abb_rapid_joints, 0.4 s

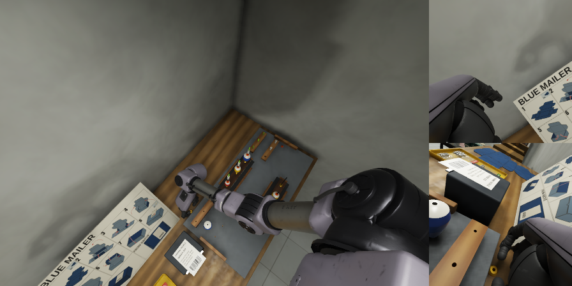R joints 16 -3 53 35 -76 -90, 399 -145 26, -16 -1 -99, 12 99 -3, 13, tips 16 27 109, 23 66 110, 5 44 74, -11 40 66, -27 38 60. L joints 3 26 131 21 -94 17, 450 340 395, 0 0 -100, -100 0 0, 96, tips 15 12 123, 26 -105 124, 5 -106 125, -16 -106 122, -40 -102 103. Torso joints 751. Base. Head -54 60. Camera 199 -54 987, 29 -40 -87, -81 -58 0
T_ROB_R: MoveAbsJ [16.3,-2.6,53.1,34.7,-75.5,-90.1], vmax, fine, tool0;
T_ROB_R: g_MoveTo 13.2;
T_ROB_R: Set_thumb [15.7,26.6,108.6];
T_ROB_R: Set_index [22.6,65.9,109.6];
T_ROB_R: Set_middle [5.0,43.6,74.2];
T_ROB_R: Set_ring [-11.3,40.1,65.8];
T_ROB_R: Set_little [-27.0,37.5,59.5];
T_ROB_L: MoveAbsJ [3.0,25.9,130.9,21.2,-93.7,16.6], vmax, fine, tool0;
T_ROB_L: g_MoveTo 96.0;
T_ROB_L: Set_thumb [15.0,12.0,123.1];
T_ROB_L: Set_index [25.9,-105.4,124.4];
T_ROB_L: Set_middle [5.0,-106.2,125.3];
T_ROB_L: Set_ring [-16.1,-106.3,121.7];
T_ROB_L: Set_little [-39.7,-102.0,103.2];
Set_torso [750.7];
Set_base [0.0,0.0,0.0];
Set_head [-54.3,60.3];

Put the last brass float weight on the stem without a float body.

T_ROB_R: MoveAbsJ [16.4,-2.8,52.7,34.6,-75.1,-90.1], vmax, fine, tool0;
T_ROB_R: Set_thumb [15.8,26.5,108.6];
T_ROB_R: Set_index [22.4,66.0,109.5];
T_ROB_R: Set_middle [5.0,43.6,73.6];
T_ROB_R: Set_ring [-11.4,40.0,65.6];
T_ROB_R: Set_little [-27.0,37.5,59.6];
T_ROB_L: MoveAbsJ [3.0,25.9,130.9,21.3,-93.7,16.7], vmax, fine, tool0;
T_ROB_L: Set_thumb [15.0,11.9,123.1];
